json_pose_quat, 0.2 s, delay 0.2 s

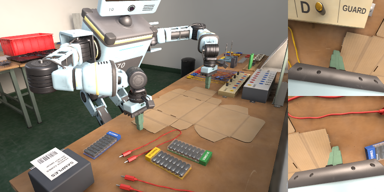R 480 -254 16, -1 2 -100, 1 -100 -2, 0. L 477 308 16, 1 -4 -100, 0 -100 4, 0. Base. Camera 978 -711 445, -65 64 -40, 71 70 -5
{"right": {"position": [0.480, -0.254, 0.016], "rotation": [0.011, -1.000, -0.007, 0.003], "gripper": 0.000}, "left": {"position": [0.477, 0.308, 0.016], "rotation": [0.022, 1.000, 0.002, 0.005], "gripper": 0.000}, "base": [0.000, 0.000, 0.000]}

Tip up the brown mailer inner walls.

{"right": {"position": [0.480, -0.246, 0.012], "rotation": [0.022, -1.000, -0.008, 0.001]}, "left": {"position": [0.477, 0.301, 0.012], "rotation": [0.033, 0.999, -0.002, 0.005]}}
